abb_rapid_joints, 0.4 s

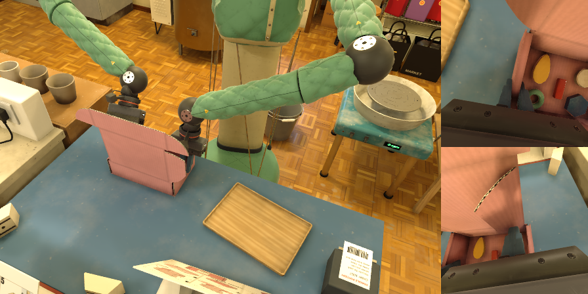R joints 68 74 -100 128 15 -60 90, 657 -399 128, 70 -11 -71, -16 -99 0, 0. L joints 86 6 -118 100 61 -61 91, 655 -188 46, 27 -7 -96, -26 -97 0, 12. Torso joints 795. Camera 1379 -34 888, -71 -4 -71, -11 99 5
T_ROB_R: MoveAbsJ [67.9,74.2,-100.3,128.0,15.4,-60.3,89.9], vmax, fine, tool0;
T_ROB_R: g_MoveTo 0.0;
T_ROB_L: MoveAbsJ [85.8,6.5,-118.4,100.0,60.9,-61.4,90.9], vmax, fine, tool0;
T_ROB_L: g_MoveTo 12.1;
Set_torso [795.3];

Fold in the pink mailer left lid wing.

T_ROB_R: MoveAbsJ [72.7,77.7,-103.2,130.2,33.2,-58.6,79.5], vmax, fine, tool0;
T_ROB_R: g_MoveTo 17.0;
T_ROB_L: MoveAbsJ [86.2,7.2,-117.9,100.4,61.8,-61.1,89.6], vmax, fine, tool0;
T_ROB_L: g_MoveTo 26.1;
